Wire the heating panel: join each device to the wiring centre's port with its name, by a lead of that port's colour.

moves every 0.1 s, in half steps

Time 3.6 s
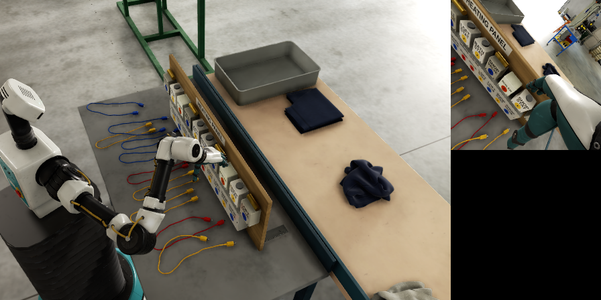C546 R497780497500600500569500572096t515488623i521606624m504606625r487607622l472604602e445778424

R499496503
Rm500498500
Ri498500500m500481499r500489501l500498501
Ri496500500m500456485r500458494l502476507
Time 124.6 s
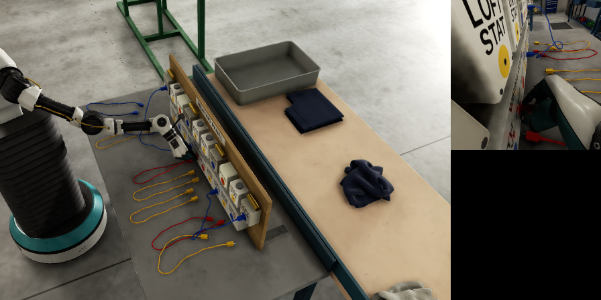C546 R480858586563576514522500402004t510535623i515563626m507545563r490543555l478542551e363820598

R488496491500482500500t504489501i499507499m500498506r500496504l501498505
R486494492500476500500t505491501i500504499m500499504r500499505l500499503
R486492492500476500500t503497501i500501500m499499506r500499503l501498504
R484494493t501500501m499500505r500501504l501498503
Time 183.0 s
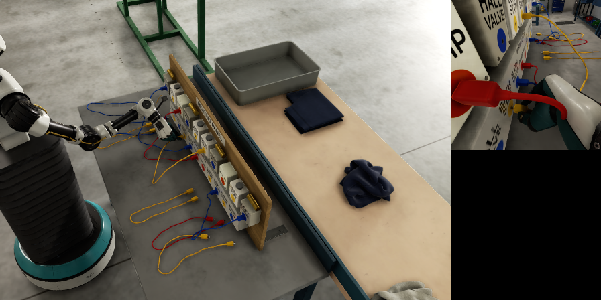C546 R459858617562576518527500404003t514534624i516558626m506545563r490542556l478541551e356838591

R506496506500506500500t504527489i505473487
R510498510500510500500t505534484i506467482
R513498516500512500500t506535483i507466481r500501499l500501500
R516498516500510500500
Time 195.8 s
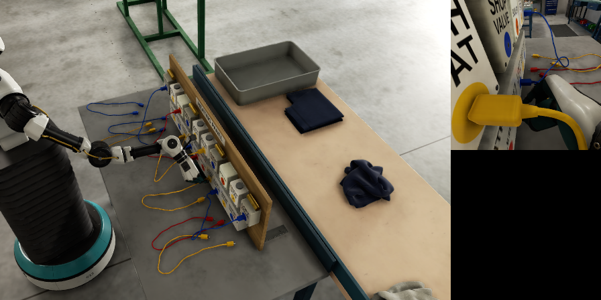C546 R495858551562577513521499402000t509538622i515561625m507545563r490543555l478542551e381826557

hold
hold
R504500507t505516494i503481493
R500498500t501500500i500499500
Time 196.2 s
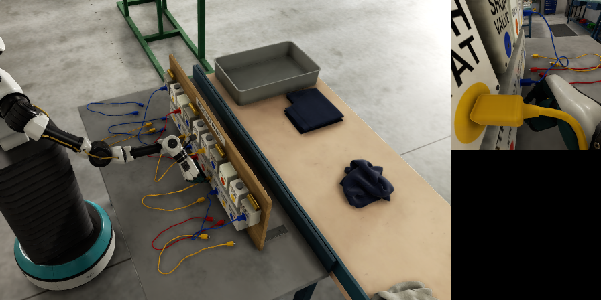C546 R495858552563577513520499402000t509539622i515561626m507545563r490543555l478542551e381826557

R501498497500496500500t500498500i500502500
R500498496500494500500t501496500i500503500
R497496495500492500500t502491500i500507499m500500502r500499502l500499501
R493494492500490500500t505489501m500498506r500496504l501498505
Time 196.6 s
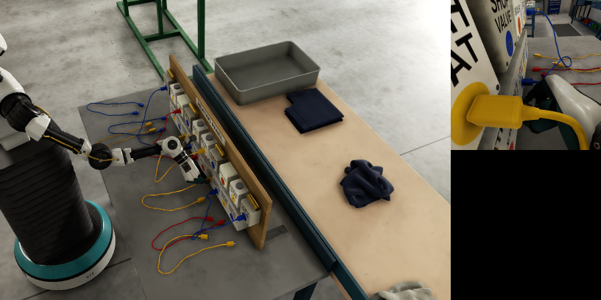C546 R495858551562577515524499403007t509533623i515565626m507545563r490543556l478541551e380828554

R488492491500488500500t505491502i500503500m500499504r500499505l500499504
R483490489500488500500t504497501m499500506r500499503l501498504
R472486486500488500500t502500501i500499500m499500506r500501504l501499504
R464484484500490500500i500499500m500500502r500500504l501499504
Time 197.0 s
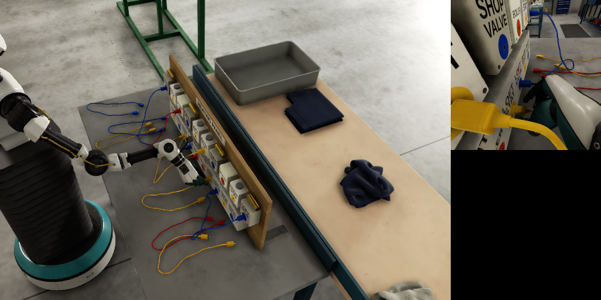C546 R493857549561577520532500405016t515525624i515569625m506544571r490541561l479539556e376830546

R452478474500490500500m500500502
R443476463500488500500m500500502r500500502
R453480444500486500500
R472496433500486500500m500500502r500499501l500500501
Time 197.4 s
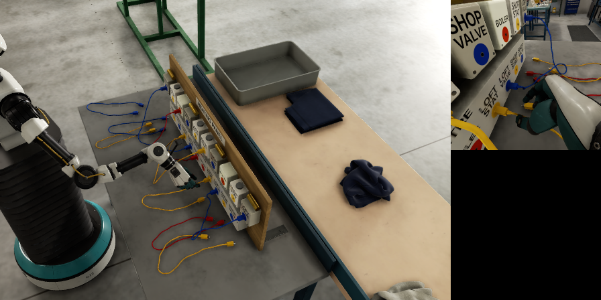C546 R483854542559577525539499408015t515526624i515568625m506544573r490541565l479539559e369830525

R490530453500490500500r500499501
R497566486500494500500
R507570496501494502500
R517548486500490500500
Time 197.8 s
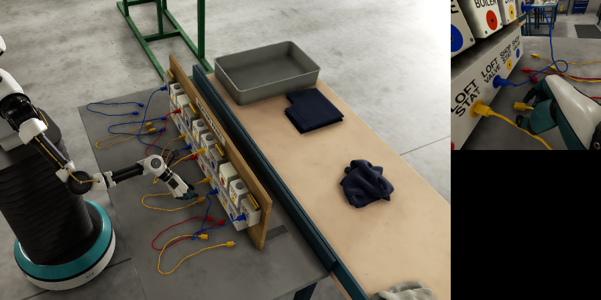C546 R483864536557577528544500410015t515526624i515568625m506544574r490540566l478539560e366830520

R519520476500488500500
R512508475500490500500
R505496484
hold
